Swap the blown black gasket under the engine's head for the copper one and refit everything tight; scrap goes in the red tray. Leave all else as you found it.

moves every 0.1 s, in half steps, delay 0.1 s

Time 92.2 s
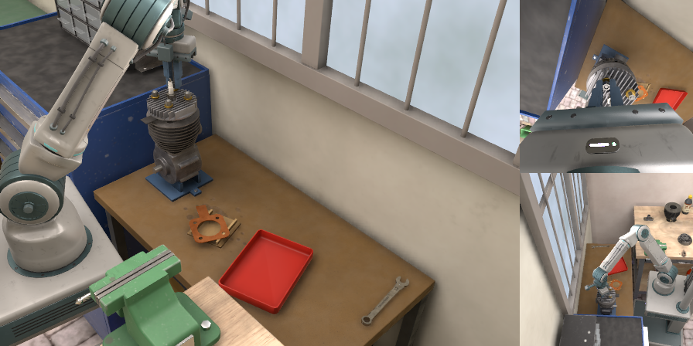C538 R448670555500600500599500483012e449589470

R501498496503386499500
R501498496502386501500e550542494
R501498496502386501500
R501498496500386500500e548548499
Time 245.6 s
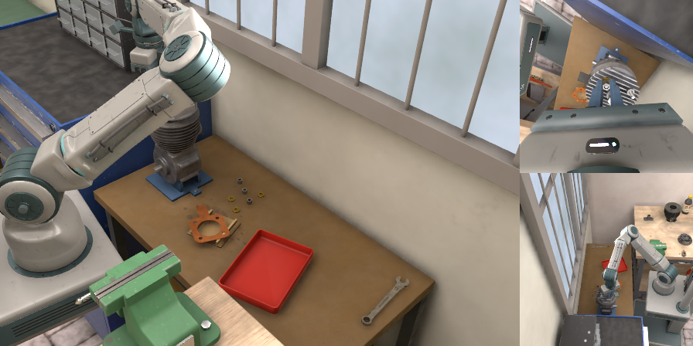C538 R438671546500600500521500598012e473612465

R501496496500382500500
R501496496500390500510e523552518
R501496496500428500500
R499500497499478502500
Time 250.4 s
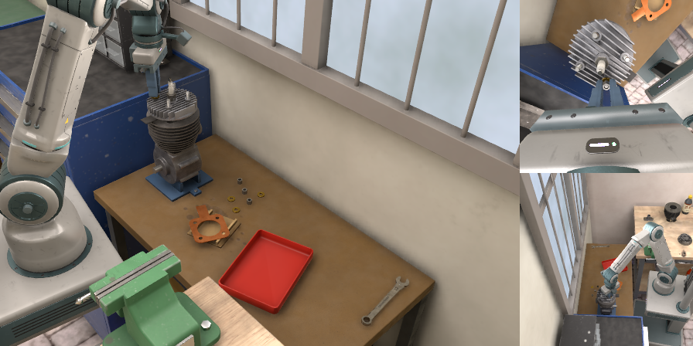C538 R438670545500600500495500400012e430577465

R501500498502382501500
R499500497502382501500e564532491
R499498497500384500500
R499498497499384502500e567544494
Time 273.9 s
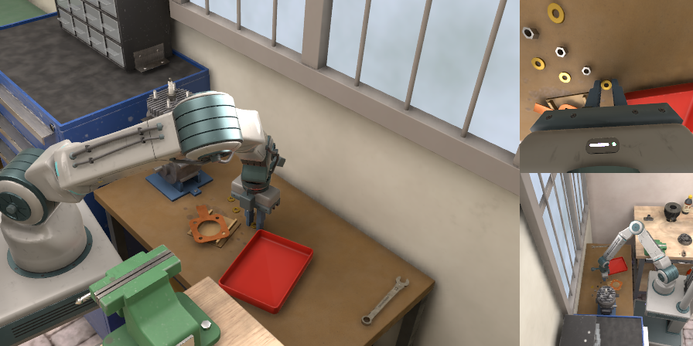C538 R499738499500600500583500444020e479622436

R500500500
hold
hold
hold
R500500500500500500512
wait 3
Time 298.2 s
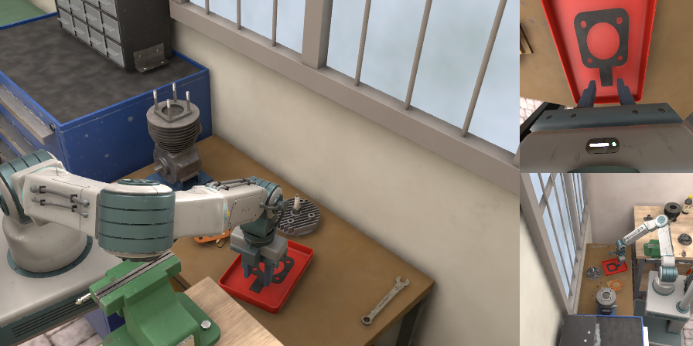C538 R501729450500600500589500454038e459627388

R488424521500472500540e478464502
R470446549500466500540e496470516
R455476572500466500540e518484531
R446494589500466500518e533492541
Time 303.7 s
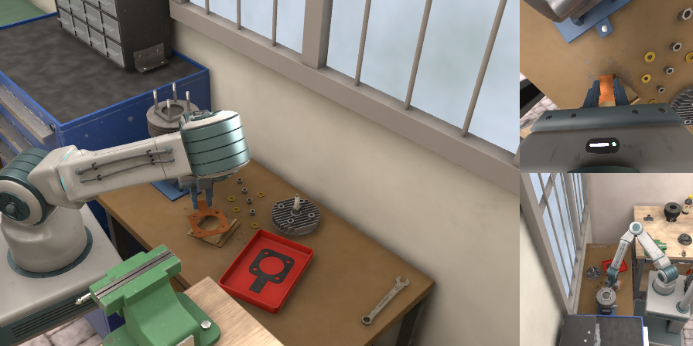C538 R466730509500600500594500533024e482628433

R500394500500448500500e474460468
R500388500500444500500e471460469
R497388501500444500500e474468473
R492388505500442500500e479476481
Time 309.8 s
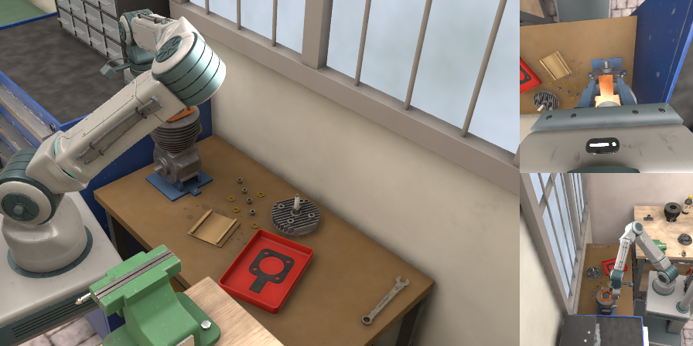C538 R435682534500600500432500573038e469604455

Re432432499
Re430438503
R500500500e429444507
Re428450508
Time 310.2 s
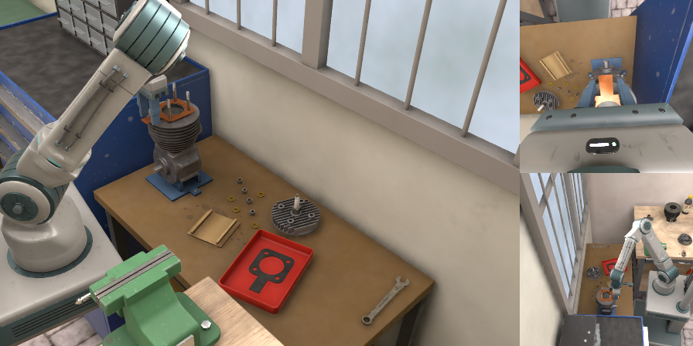C538 R435682534500600500432500573038e455590455

Re427454512
Re428460513
Re441470514
R500500500500502500500
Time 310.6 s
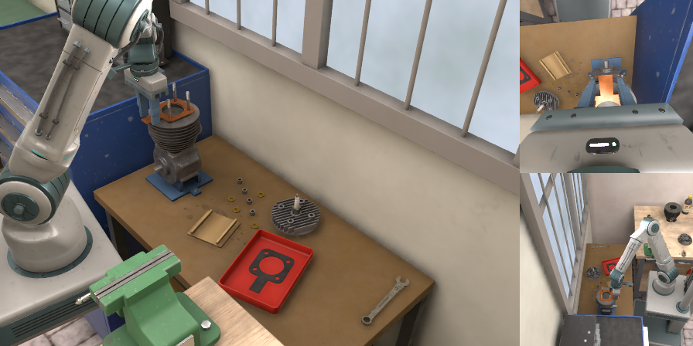C538 R435682534500600500432500573038e440581457

hold
hold
hold
R500484500
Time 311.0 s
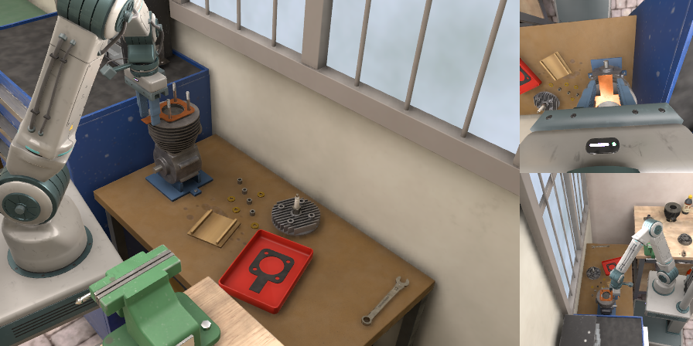C538 R435682534500600500432500573038e436579458

R500462500
R500432500
R503412499
R512406496500504500500
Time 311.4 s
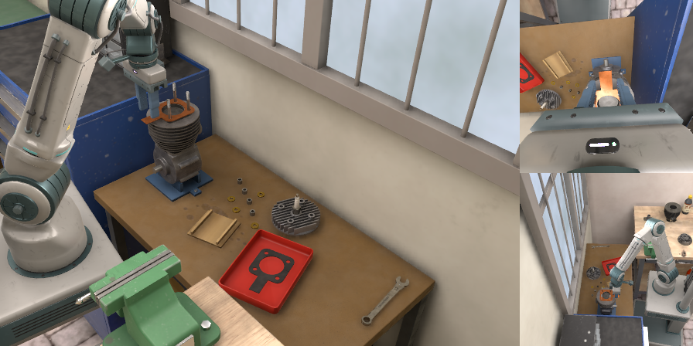C538 R435677534500600500432500573038e433577455

R526418493500514500518e465486474
R546446486499540502500e465486484
R561470481499566502500
R576488476499580502500
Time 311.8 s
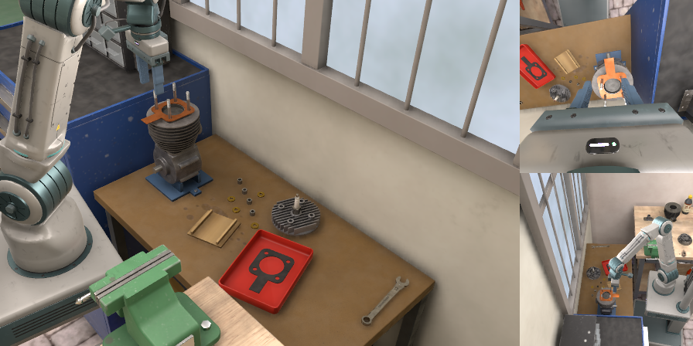C538 R440658532500600500442500581056e426574449

R583496474500584500500
R587500474500584500500
R587500474498582499500
R587500474498582499500
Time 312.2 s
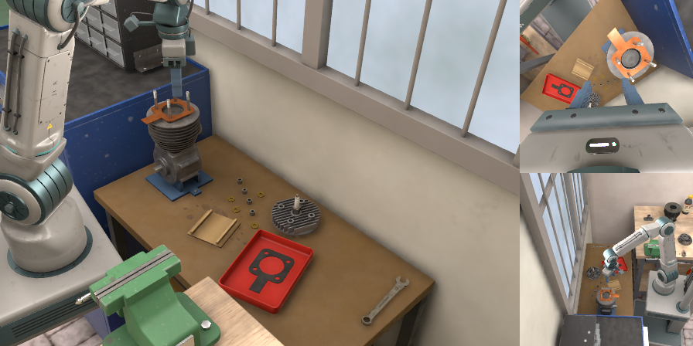C538 R457657527500600501496499600056e422573450

R587500474500582500500
R586500473500582500500
R586500473500582500500
R586500473498582499500
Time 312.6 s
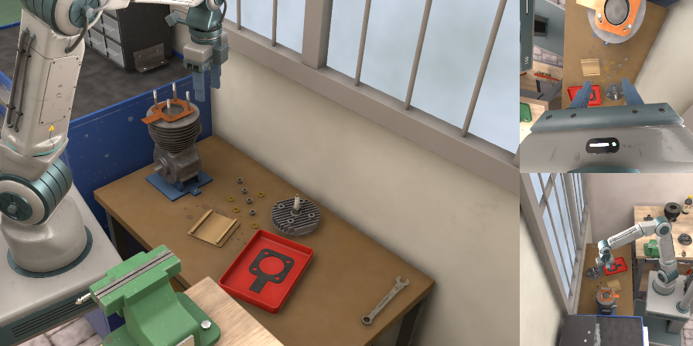C538 R474657522500600501552500585056e427575451

R586500471498582499500
R586500473500582500500
R587500474500582500500e544522502
R587500474500582500500
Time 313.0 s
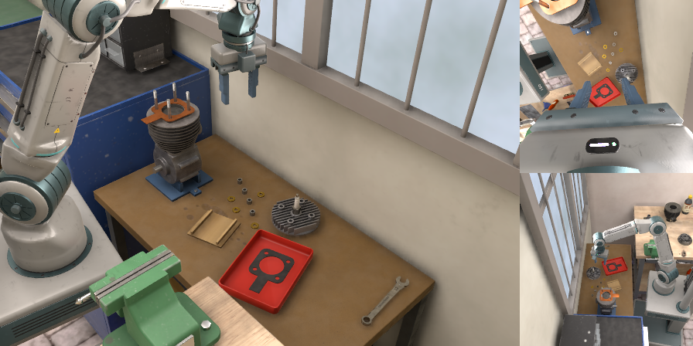C538 R490657517500600500587500549056e435578452

R588500472500582500500
R586500473500582500500
R583502474500582500500
R576512476499582502500
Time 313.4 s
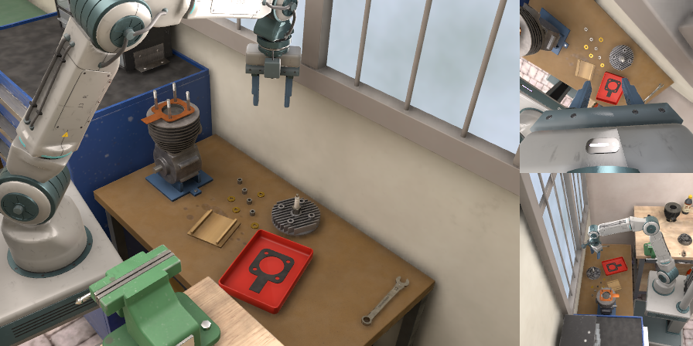C538 R510657510500600500599500486056e444583453

R566524480499576502500
R548550487500550500500
R531576491
R516600493e532526495
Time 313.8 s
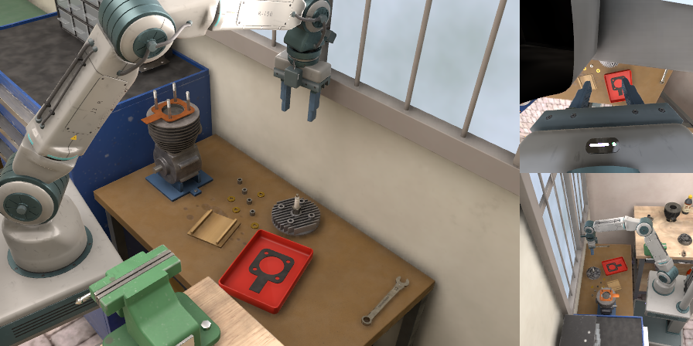C538 R523662506499600501580501440056e452588456

R505610498e534528496
R499614502e534528500
R497614501e534530507
R498616499e535536509
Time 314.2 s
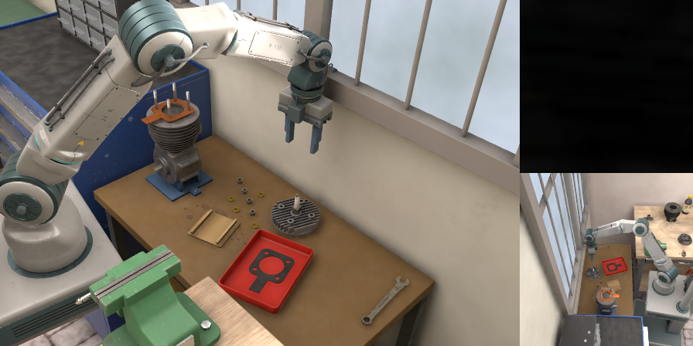C538 R525683506500600501579501439056e459594456

R500612500e537540510
R500596500e534538511
R500578500e527532508
R500550500e517522507
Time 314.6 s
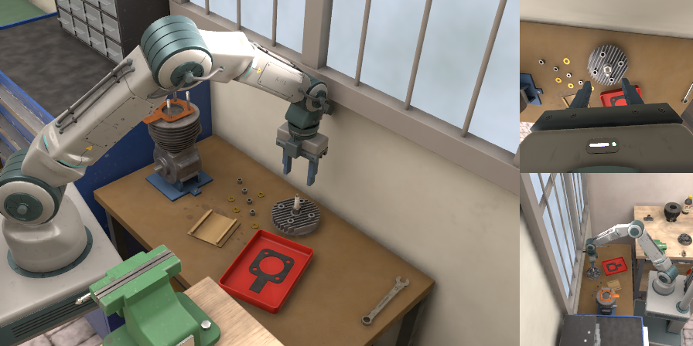C538 R525706506500600501580501439056e466602458

R500528500e509512504
R500512500e504506501
Re502502501
hold
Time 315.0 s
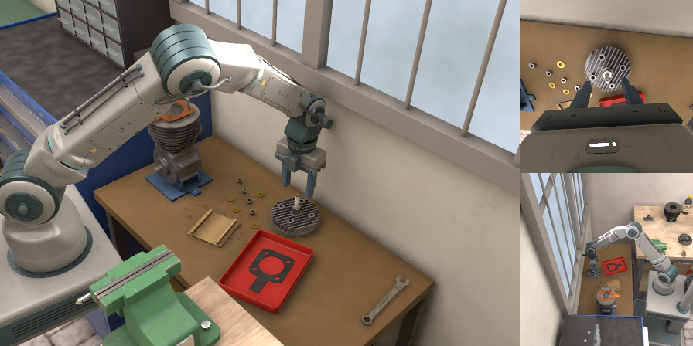C538 R525714506500600501580501439056e469605459

hold
hold
R499510497498502499500
R500522496498502499475
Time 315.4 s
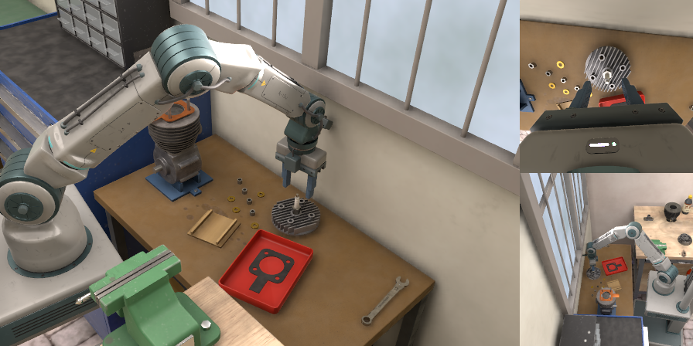C538 R525714506500600501580500439056e469605459

R500540496
R501548498
R500548500
R502538501
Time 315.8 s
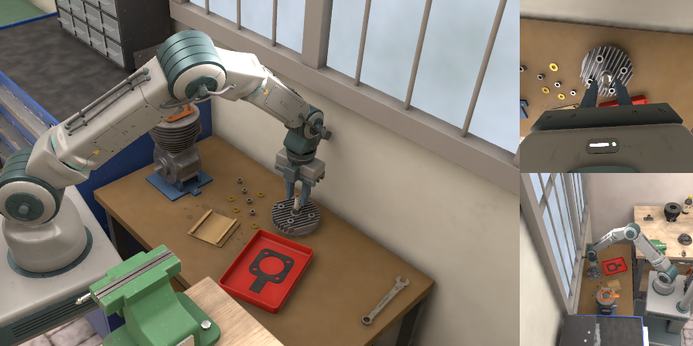C538 R525722505500600500579500439031e471608460

R501530498
R500522500
R498512499
R500504500
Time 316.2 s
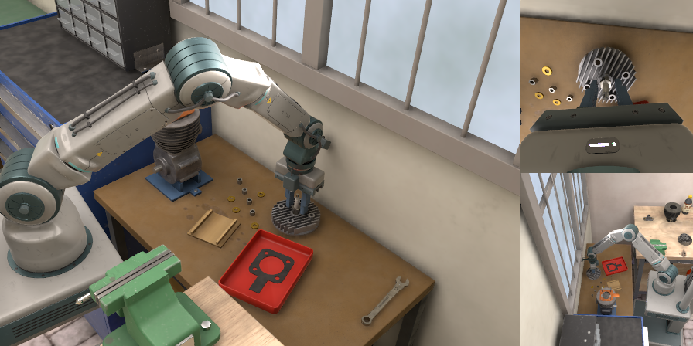C538 R525728505500600500579500439031e473612462

hold
R500500500500500500469
hold
hold
hold
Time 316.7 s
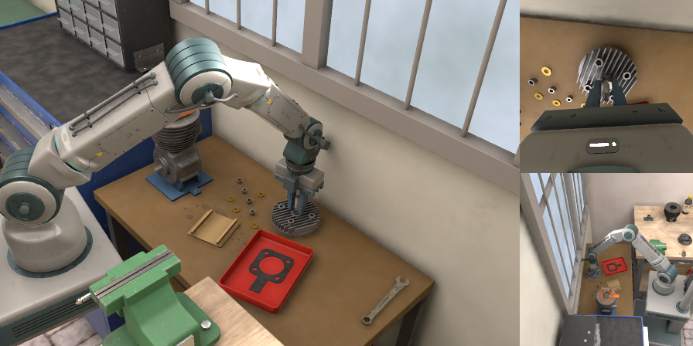C538 R525728505500600500579500439019e474612462

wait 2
R500486500
R500470500
R500448500
R500428500500498500500
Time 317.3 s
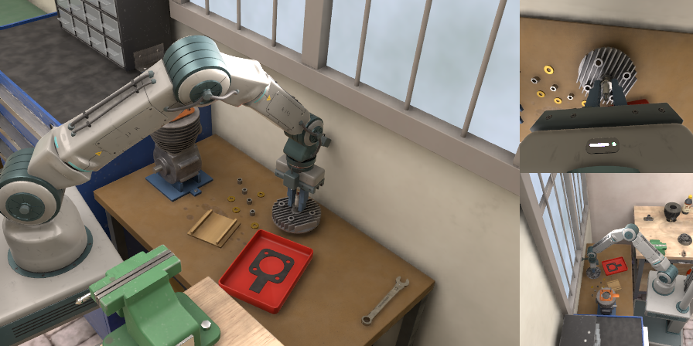C538 R525725505500600500579500439020e473611461

R502406501500496500500e472460478
R500392500500494500500
R500384500500492500500
R497382501500492500500
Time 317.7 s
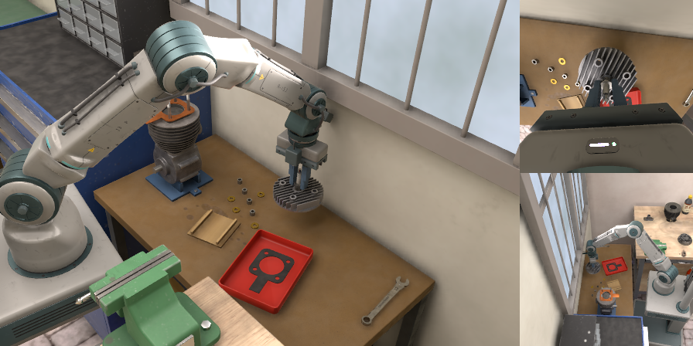C538 R525709505500600500581500441020e467603458

R494382504500492500500
R487386506500492500500
R479388511500492500500
R467390517500490500500
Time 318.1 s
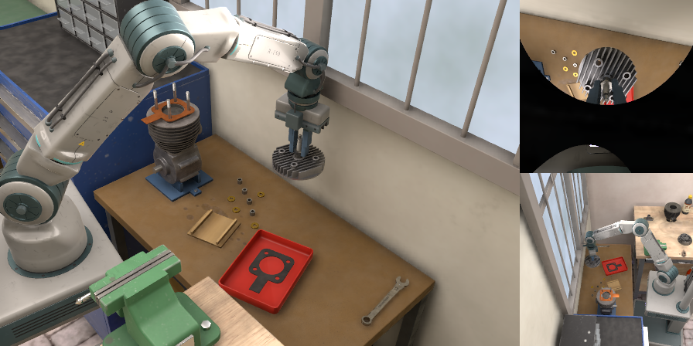C538 R523682506500600500584500446020e459594456

R455396523500490500500
R441406531500490500500
R428420536500490500500
R419432543500490500500
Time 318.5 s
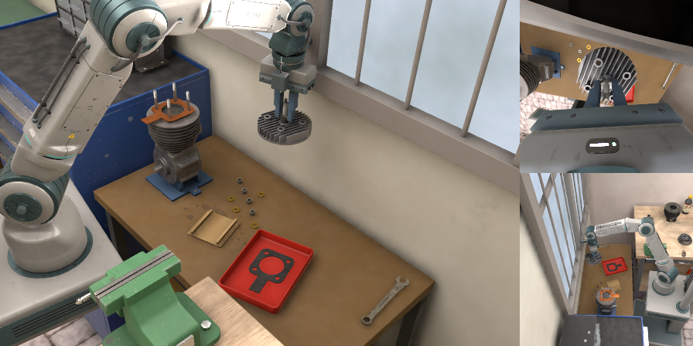C538 R513662511500600500588500452020e448586456

R409446546500490500500e445468502
R404460548500490500500
R402474548500492500500
R398482553500492500500
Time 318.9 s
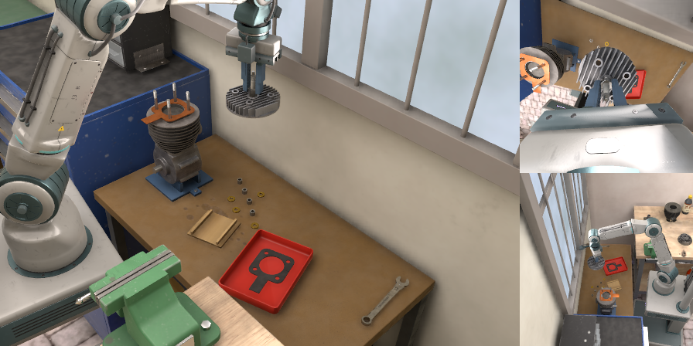C538 R495652520500600500591500458020e437579457

R398490553500494500500
R396496552500494500500
R397498550499492502500
R398498553499492502500
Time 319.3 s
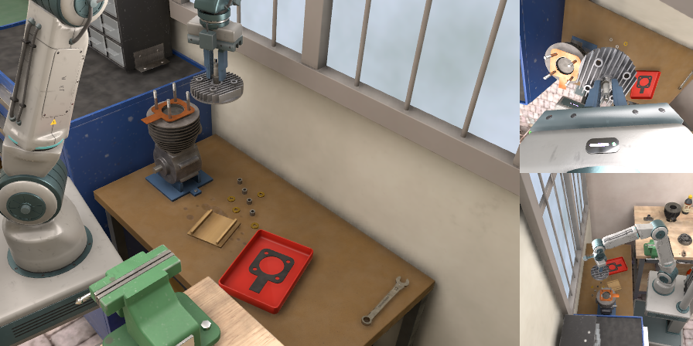C538 R474651531500600499593499462020e426575460

R398496553502492501500
R401500550502494501500
R416512540500494500500
R442526529500494500500
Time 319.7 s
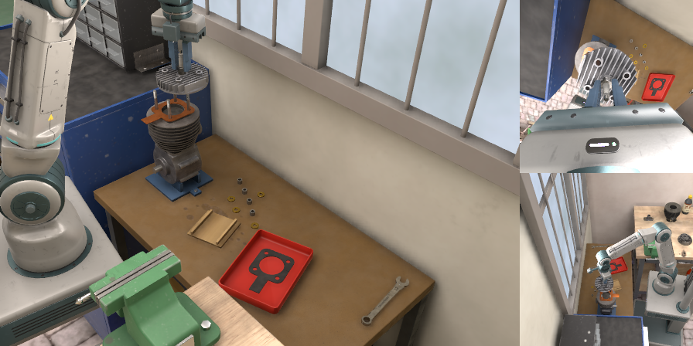C538 R453651542500600500594500467020e419573463

R470526516
R488518504
R498508499
R501504498
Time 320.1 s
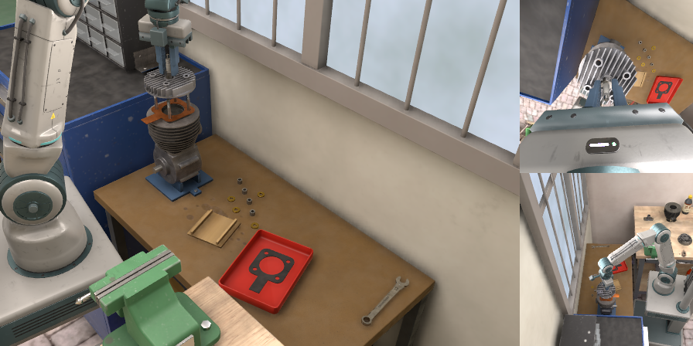C538 R448656545500600500595500469020e419574465

hold
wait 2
R500498500
R501502498
R501504498
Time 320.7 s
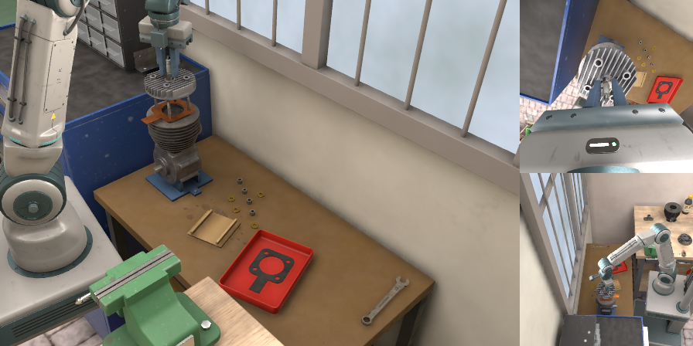C538 R448657545500600500595500469020e420574465

R501506498
R500506500
R500506500
R500504500
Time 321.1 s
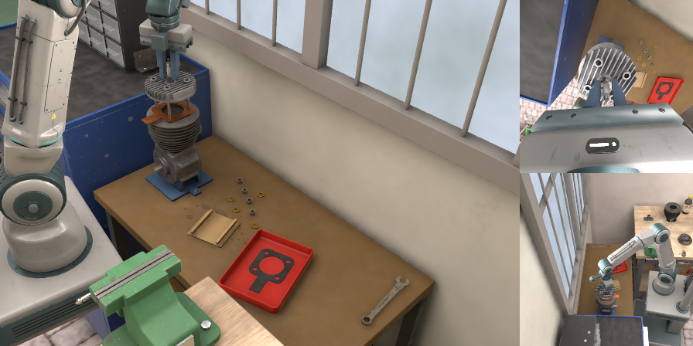C538 R448659545500600500595500469020e420574465

hold
hold
hold
R501508498
R501520498
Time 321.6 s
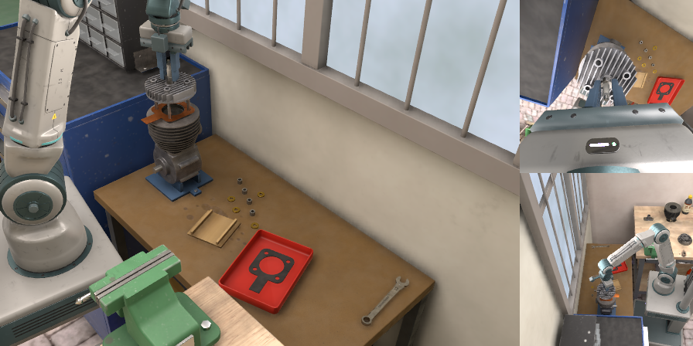C538 R448660545500600500595500469020e420574465

R500528500
R500530500e521508506
R500530500
R501530498
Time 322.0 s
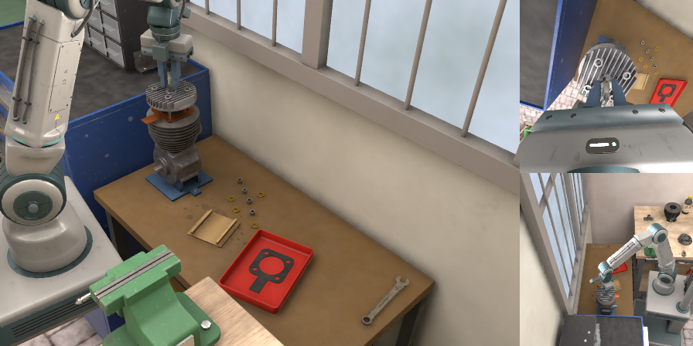C538 R448666545500600500595500469020e423575466

R498524499
R498518499
R500508500
R500502500
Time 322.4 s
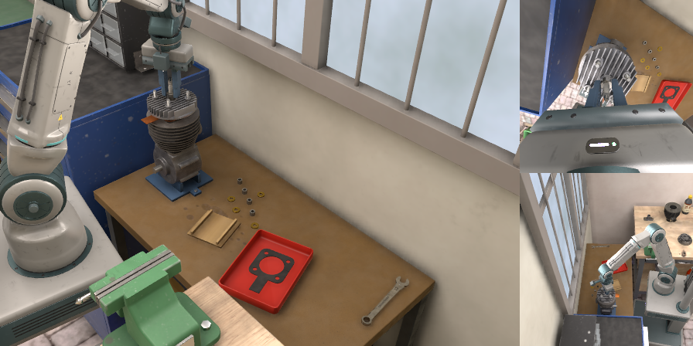C538 R448671545500600500595500469020e425576467

hold
hold
R500500500499500502512
hold
hold
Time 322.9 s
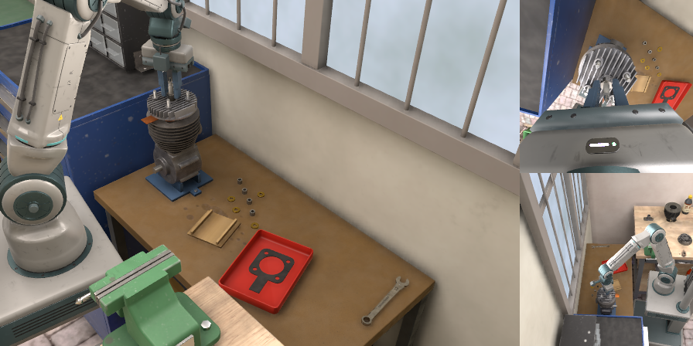C538 R448671545500600500595500469031e426576468

hold
hold
hold
R501484498
R501466498
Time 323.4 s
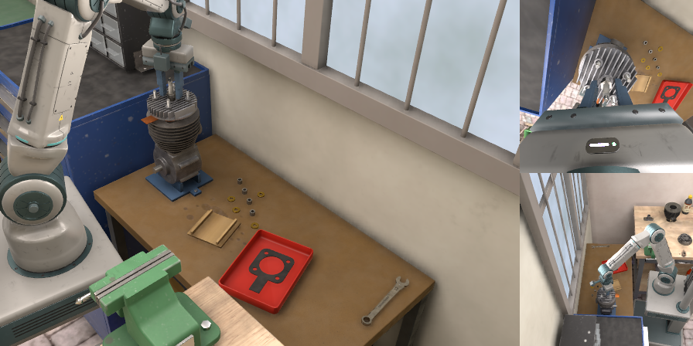C538 R448671545499600500595500469032e426576468

R503438499501506498500
R508418495500514500500
R527406485500522500500
R549412474500526500500
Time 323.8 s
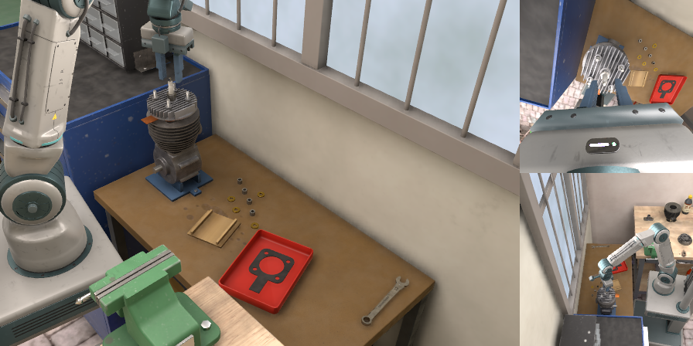C538 R449657544500600500593500464032e421574465

R573434462500526500500
R589460453500526500500
R598488446499524502500
R598510446498524499500
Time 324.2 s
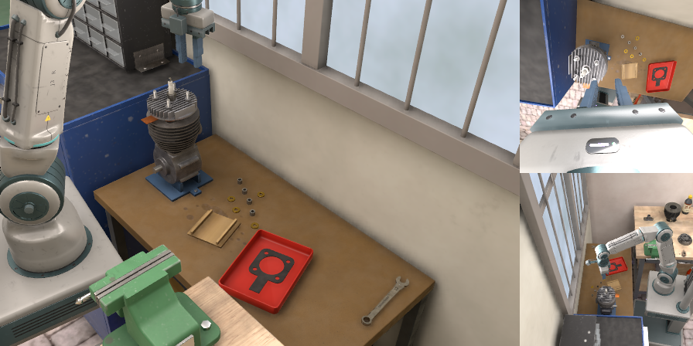C538 R464645536500600501585500447032e419573461

R590538451498526499500
R576564459500526500500
R552588471500526500500
R530604484500524500500e544518502
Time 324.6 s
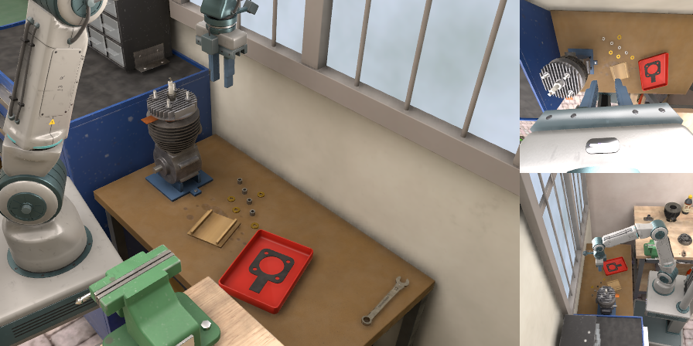C538 R481655526499600500574501433032e426575460

R511612494498522499500
R503614497500522500500
R500612500501522498500
R497612501501520498500
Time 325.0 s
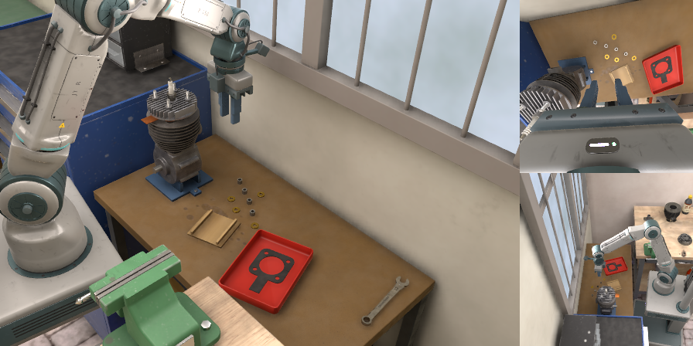C538 R484678525499600500562500421032e435579462

R500614500500520500500
R500614500500520500500
R500614500500522500500
R498612499500520500500e550544537
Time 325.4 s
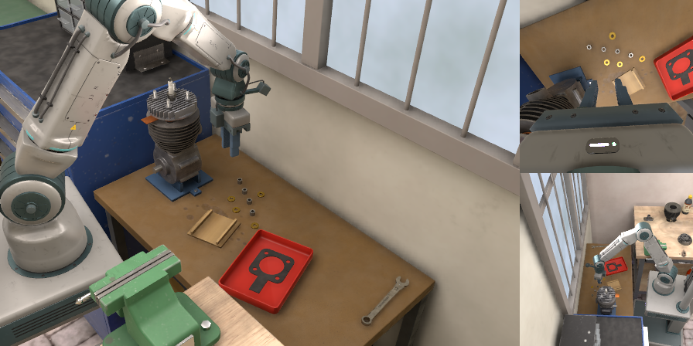C538 R484701525500600500550500414032e444585468

R500612500500520500500e549550540
R500610500501520498500e545552545
R500596500501518498500
R500576500500512500500
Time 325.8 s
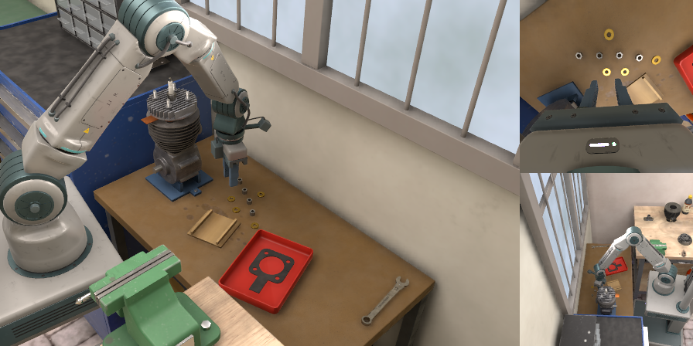C538 R484724525500600500537500407032e454595477

R503548499500506500500
R500526500
R500510500
R500506500
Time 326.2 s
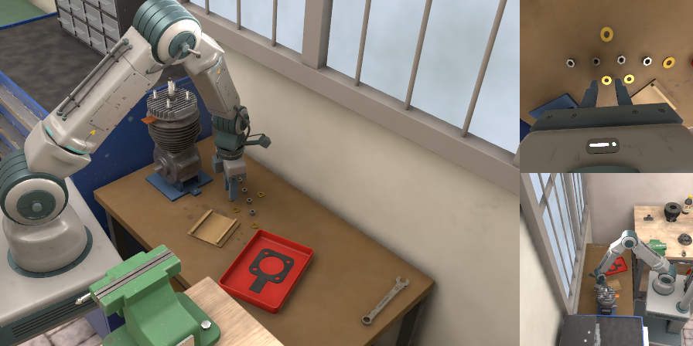C538 R484733525500600500533500406032e458602482

hold
hold
hold
R499508497
R499516497
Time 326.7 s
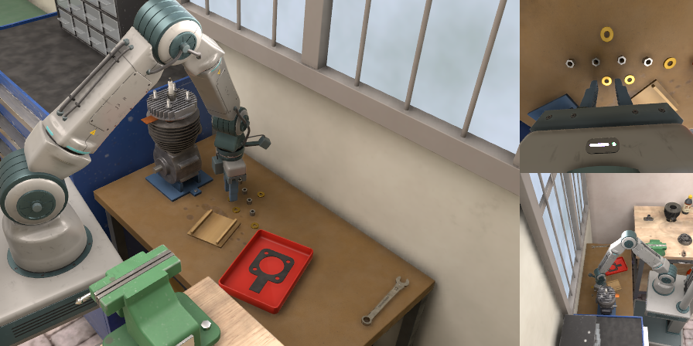C538 R484734525500600500533500406032e459602483

R501520498
R502516501
R500510500
hold
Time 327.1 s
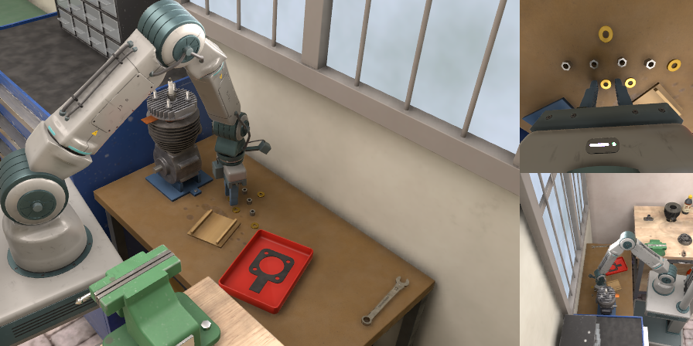C538 R484737525500600500533500406032e460604484

R498502499500500500486
hold
hold
R500502500
hold
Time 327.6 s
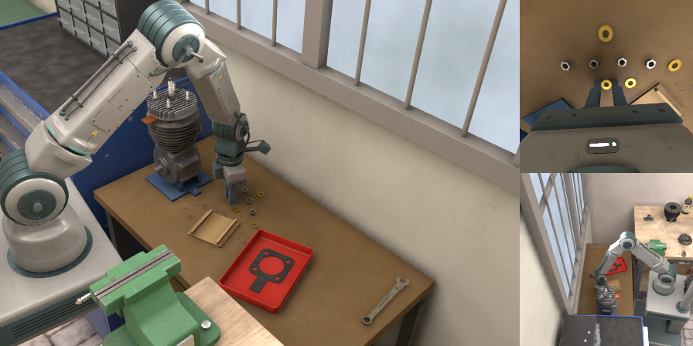C538 R484737525500600500534500406020e460604484

hold
R500486500
R500464500500498500500
R500432500500488500500
R500408500500478500500
R502392501500472500500
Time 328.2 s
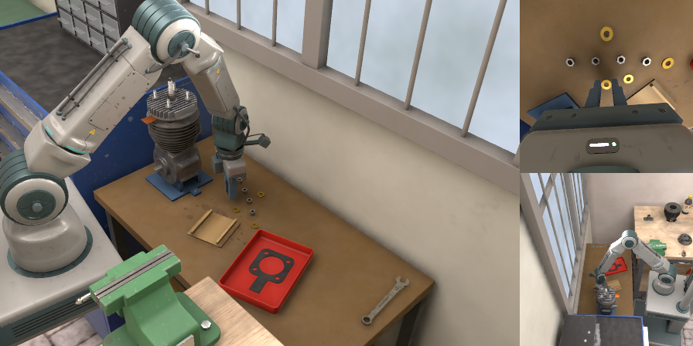C538 R484731525500600500536500407020e457600481

R500386500500470500500
R500384500500470500500
R500384500500470500500e458456449
R497384503500470500500
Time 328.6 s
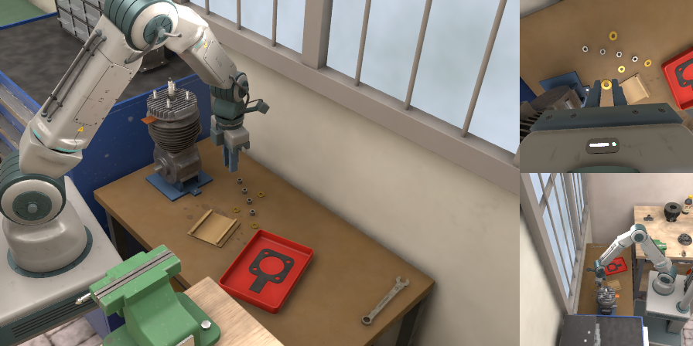C538 R484708525500600500555500416020e449589471

R493386508500470500500
R484386513499468502500
R478390519499466502500
R468396528500462500500
